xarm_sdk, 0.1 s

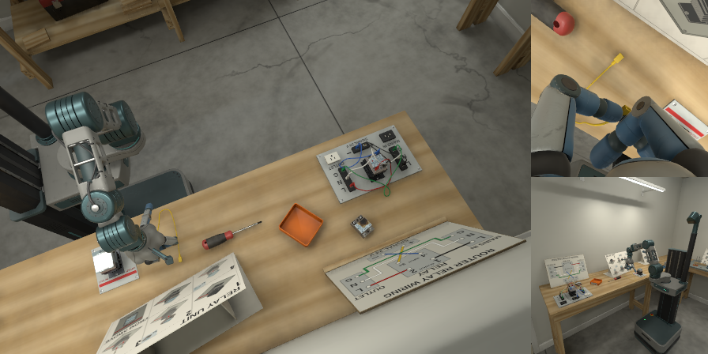R 221 -400 949, 3 5 -100, -99 11 -2, 1, tips 0 -9 133, -24 0 99, 0 12 132, -131 0 131. Base. Camera 519 -735 1996, 7 38 -92, 93 -36 -7
arm.set_servo_cartesian([220.9, -400.1, 948.5, -178.6, 2.8, -96.2])
arm.set_gripper_position(7)
arm.move_thumb(0.0, -8.5, 132.5)
arm.move_index(-23.9, 0.0, 99.0)
arm.move_middle(0.0, 11.7, 132.1)
arm.move_ring(-131.0, 0.0, 130.8)
base.move(0.0, 0.0, 0.0)

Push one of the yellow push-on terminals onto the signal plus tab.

arm.set_servo_cartesian([221.6, -391.8, 977.5, -178.4, 1.7, -95.7])
arm.set_gripper_position(0)
arm.move_thumb(0.0, -6.9, 131.9)
arm.move_index(-24.1, 0.0, 99.0)
arm.move_middle(0.0, 8.5, 129.4)
arm.move_ring(-131.4, 0.0, 130.6)
base.move(-0.1, 0.0, 0.0)
